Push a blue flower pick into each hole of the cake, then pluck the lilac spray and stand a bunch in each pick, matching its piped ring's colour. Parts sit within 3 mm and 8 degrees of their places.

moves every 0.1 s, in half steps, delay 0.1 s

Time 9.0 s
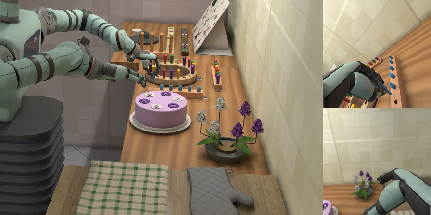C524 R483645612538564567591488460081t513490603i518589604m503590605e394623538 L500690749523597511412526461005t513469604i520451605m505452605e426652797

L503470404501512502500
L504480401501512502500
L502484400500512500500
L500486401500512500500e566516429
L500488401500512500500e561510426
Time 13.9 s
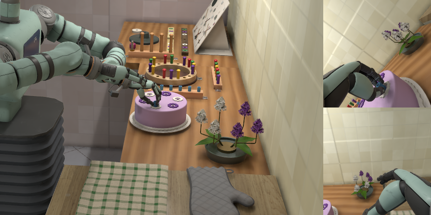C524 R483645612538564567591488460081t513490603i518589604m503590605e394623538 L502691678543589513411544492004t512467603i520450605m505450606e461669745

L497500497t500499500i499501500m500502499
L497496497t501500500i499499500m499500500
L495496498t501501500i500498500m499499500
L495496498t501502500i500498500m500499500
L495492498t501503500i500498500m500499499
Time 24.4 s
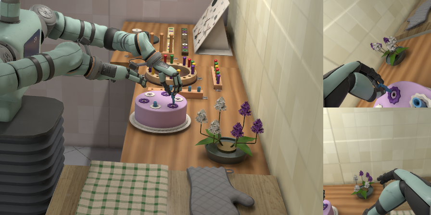C524 R483646612538564567591488460081t513490603i518589604m503590605e394623538 L517682682522597493411523539004t512469604i520452605m505453605e458661762

L496512501
L496516501502500499500i498507497e500504500
L494520502500500494500t501488496i498506498m500506497
L494524502501500489500
L494524502499500485500
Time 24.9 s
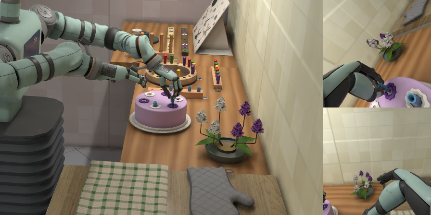C524 R483646612538564567591488460081t513490603i518589604m503590605e394623538 L517686683520598499410519539004t513469604i520452605m505453604e459660761

L494522502499500485500
L496516501499500492500
hold
Lt500491497i498509497
hold
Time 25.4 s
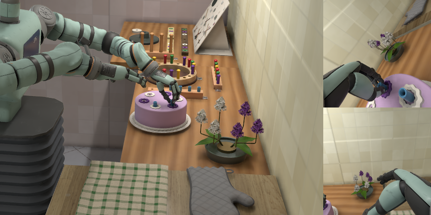C524 R482645612538564567591488460081t513490603i518589604m503590605e394623538 L517690683529596498412527539003t513467603i520451605m506451605e457665762

L496506501500500500500
L494508502501500496500
L492510501499500490500
Lt501492497
L494510502
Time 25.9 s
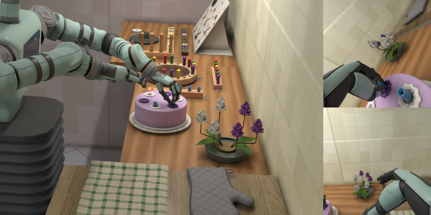C524 R483646612538564567591488460081t513490603i518589604m503590605e394623538 L517690683533594498413531539003t512467603i520451605m506451605e456666762

hold
hold
Lm499509496
L496504501t501494498i498507497m499507497
L496500501t500498499i499502499m500502499
L496496501t500501500i500499500m501499500
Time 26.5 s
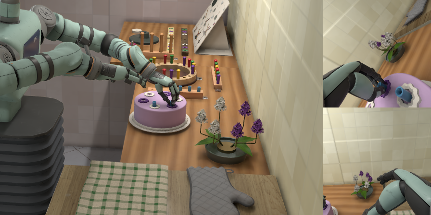C524 R483646612538564567591488460081t513490603i518589604m503590605e394623538 L516691683533594498413532539003t513467603i520451605m505451605e456667762

L496496501t500501500i500499500m501498500
L494494502t500502500i500498500m500498500
L494492502t500502500i500498500m500498500
L496488501t500506501i500494500m500495500
L497472503t500508501i499494500m500493500
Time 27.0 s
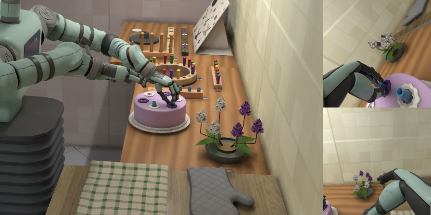C524 R483646612538564567591488460081t513490603i518589604m503590605e394623538 L516690683533594498413531539009t512469603i521447606m506448605e456667763

L498460511500502500500t500507501
L500464542499504503500t500505501i500498500m500498500
L503476575499506503500
L502490599497508503500t500502500i500501500
L503502609497508503500
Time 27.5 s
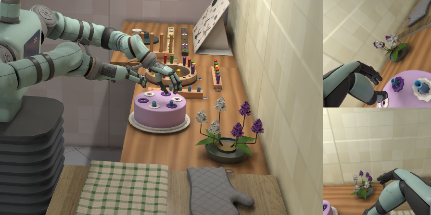C524 R483646612538564567591488460081t513490603i518589604m503590605e394623538 L516683689532595497414531540023t512477604i520442606m506442605e453661771

L504508611498506505500e440462578
L504508611498506505500
L503508609498508505500
L503510609498508505500
L503510609498506505500
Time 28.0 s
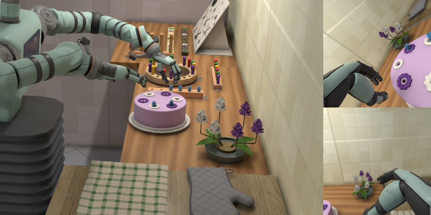C524 R483645612538564567591488460081t513490603i518589604m503590605e394623538 L517685721528596491416528547024t512479604i520442606m506442605e437651791

L503514609497506503500
L504524604497508503500
L502538592499508503500
L501554565499506503500
L500560536499504503500
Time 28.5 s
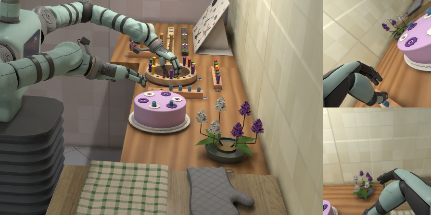C524 R483645612538564567591488460081t513490603i518589604m503590605e394623538 L519692749523596487418527551024t512479604i520442606m506442605e425644799

L498548513501504502500
L499534503
L497516499
hold
hold
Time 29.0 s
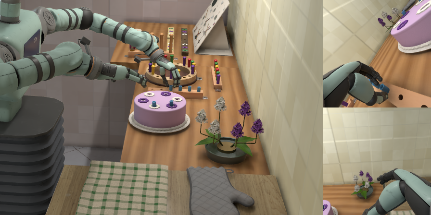C524 R483645612538564567591488460081t513490603i518589604m503590605e394623538 L519704754522597486419526553024t512479604i520442606m506442605e425651798

hold
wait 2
L499496498
L499496496
hold
hold
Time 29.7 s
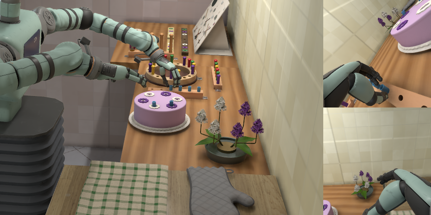C524 R483645612538564567591488460081t513490603i518589604m503590605e394623538 L519704754522597486419526553024t512479604i520442606m506442605e425650798

hold
L497498499t501495500i500506500m500505500
L497500499
L498502501i500506500m500505500
Lt500496500i500506500m500505500
Lt500497500m500505500
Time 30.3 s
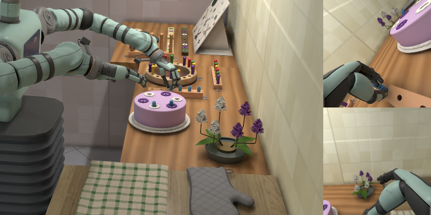C524 R483645612538564567591488460081t513490603i518589604m503590605e394623538 L519704753522597486419526553015t513474604i520448606m506447605e425651798

L497498499t500496500
Lt500500499i500502499m500501500
Lt500495498i499504498m499502498
L497496499t501490497i499506498m499504498
L497492499t501487496i499506498m499505497
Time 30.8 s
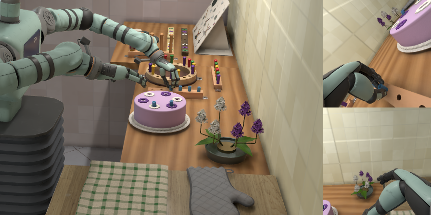C524 R483645612538564567591488460081t513490603i518589604m503590605e394623538 L519705753522597486419526553008t513473604i520452605m506451605e425651798

L498478501
L499460498i499507497m500505498
L496442493500502500500
L489430480500506500500i498507498
L479430458502510499500i498506498
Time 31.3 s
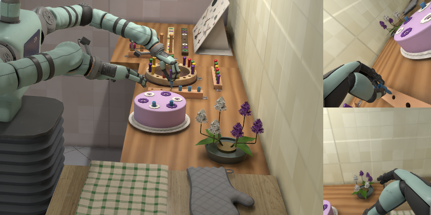C524 R483645612538564567591488460081t513490603i518589604m503590605e394623538 L518695752522597486420526554004t512470604i520454605m505453604e424647799

L468438433503514501500
L461456416501514502500
L459470411500514500500
L457480407500514500500
L457484405501514502500
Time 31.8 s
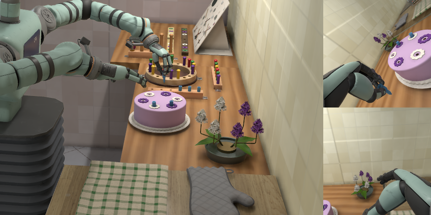C524 R483646612538564567591488460081t513490603i518589604m503590605e394623538 L509683732520597485427525564005t512470604i520454605m505453604e426640799

L457484405501514502500
L457486405500514500500
L456486407500514500500
L456486407500514500500
L461490416500514500500
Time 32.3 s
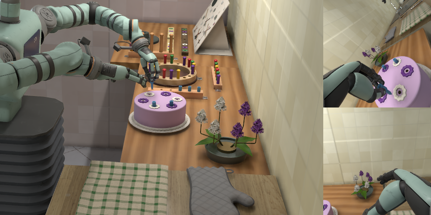C524 R483646612538564567591488460081t513490603i518589604m503590605e394623538 L499680709517597484435524572005t512470604i520454605m505453604e435643793

L467498429500512500500
L477508451500508500500
L485516474501506502500
L492512490
L496504499
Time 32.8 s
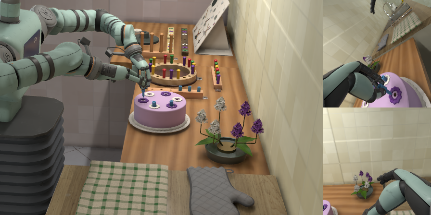C524 R483646612538564567591488460081t513490603i518589604m503590605e394623538 L492681692515597483442523578005t512470604i520454605m505453604e444649786

hold
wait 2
Lt503489496
hold
L499498503
hold
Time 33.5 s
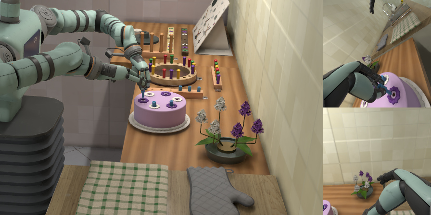C524 R483646612538564567591488460081t513490603i518589604m503590605e394623538 L491682692515597483442522578004t513470604i520454605m505453604e444649786

hold
hold
L498504501497500497500t502487495i498508497
L498510501494500494500t502486495m500505498
L496514501494500496500i498509497
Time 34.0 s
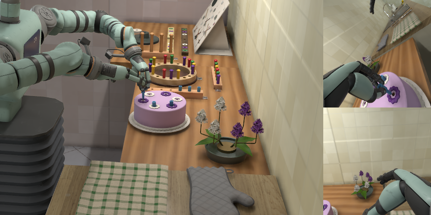C524 R483646612538564567591488460081t513490603i518589604m503590605e394623538 L492683692516597481442525578004t513470603i520453605m505453604e443650786

L496518501494500496500
L496522501496500493500
L496526501495500491500t502487496
L496528501492500490500t501489496i498508496
L497526503492500488500t501490497i499508497m500504499
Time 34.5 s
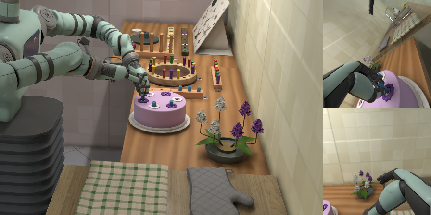C524 R482645612538564567591488460081t513490603i518589604m503590605e394623538 L491689692522594476444533576004t513470604i520453606m505453604e440656787

L497516503i499507497
L498508501m500505498
Lt502492498i498508497m499507497
Lt503493498
Lt502495499i498506498m499505498
L498502501t501498499i499502499m500502499
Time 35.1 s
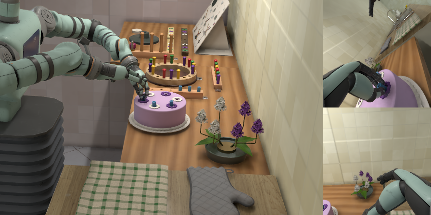C524 R482645612538564567591488460081t513490603i518589604m503590605e394623538 L491691692527593473446537575004t512468603i521453605m505451605e437660788

L498496501t500501500i500499500m501499500
L497496503t500502500i500499500m501498500
Lt500502500i500498500m501498500
L494494502t500502500i500498500m500498500
L496488501t500507500i500493499m500494499
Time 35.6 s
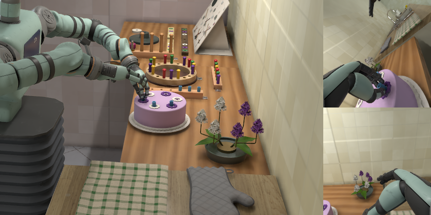C524 R483646612538564567591488460081t513490603i518589604m503590605e394623538 L491690692526593473446537575008t512470603i521450606m506449606e436660788

L499472503500496500500t501508501i500491499m500493499
L501462508500490500500t501506501i500493500
L513468525498480501500t501504501i499497500m500498500
L526480544499470503500
L531494555499464504500
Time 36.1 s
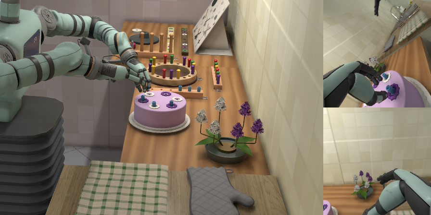C524 R483646612538564567591488460081t513490603i518589604m503590605e394623538 L492684695528593475439537570024t512478604i520442605m506441605e436657790

L533504559499464504500
L533508559501464502500
L535510558501464502500
L534512556499464503500
L534512556499464503500
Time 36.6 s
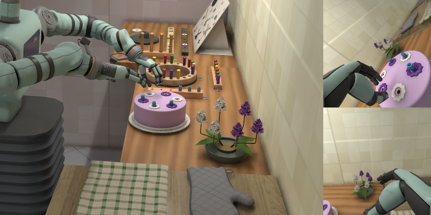C524 R483645612538564567591488460081t513490603i518589604m503590605e394623538 L502686710531594485418535546024t513479604i520442605m506442605e432658792

L532510557501462504500
L532510557501462504500
L533510554501464502500
L533512554501464502500
L534512556501464504500e510506492
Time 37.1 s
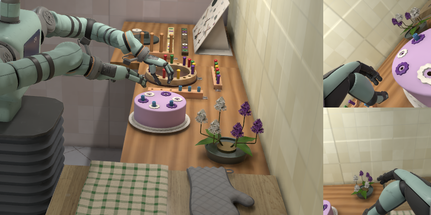C524 R483645612538564567591488460081t513490603i518589604m503590605e394623538 L512689726531595495406532515024t513479604i520442605m506442605e431660792

L534510556499464503500e511504490
L534510556499464503500
L534510556501464504500
L533512554501464504500
L533516552501464502500
